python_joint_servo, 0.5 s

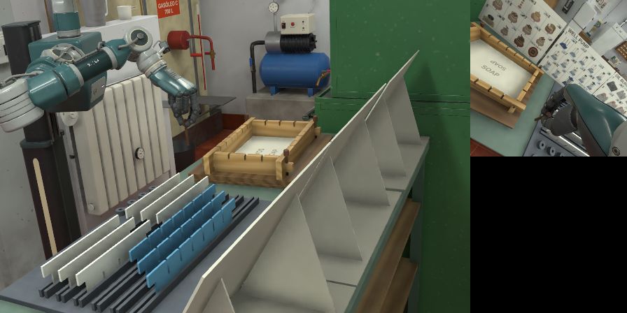R joints 57 85 -39 130 67 -87 60, 444 -320 180, 1 2 -100, 95 -31 0, 4, tips 15 36 124, 23 52 125, 6 58 125, -10 43 56, -22 42 51. Torso joints 657. Base. Camera 719 -1637 551, -11 94 -34, 99 9 -7
arm.servo_j([0.994, 1.481, -0.681, 2.262, 1.173, -1.511, 1.045])
arm.gripper.move(0.004)
arm.move_thumb(0.015, 0.036, 0.124)
arm.move_index(0.023, 0.052, 0.125)
arm.move_middle(0.006, 0.058, 0.125)
arm.move_ring(-0.010, 0.043, 0.056)
arm.move_little(-0.022, 0.042, 0.051)
torso.move(0.657)
base.move(0.000, 0.000, 0.000)

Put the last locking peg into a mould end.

arm.servo_j([1.035, 1.214, -0.784, 2.203, 0.996, -1.615, 1.098])
arm.gripper.move(0.000)
arm.move_thumb(0.014, 0.045, 0.121)
arm.move_index(0.023, 0.050, 0.124)
arm.move_middle(0.006, 0.049, 0.121)
arm.move_little(-0.021, 0.041, 0.051)
torso.move(0.658)
